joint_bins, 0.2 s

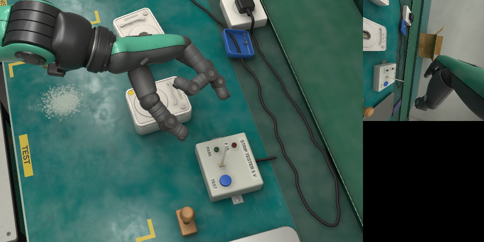R joints 28 9 102 14 -46 -84, 695 -320 978, 45 -74 -49, 86 52 1, 49, tips 22 10 153, 21 105 154, 8 54 93. Camera 549 -668 1656, 15 44 -89, 96 -27 3

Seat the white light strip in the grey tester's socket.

done
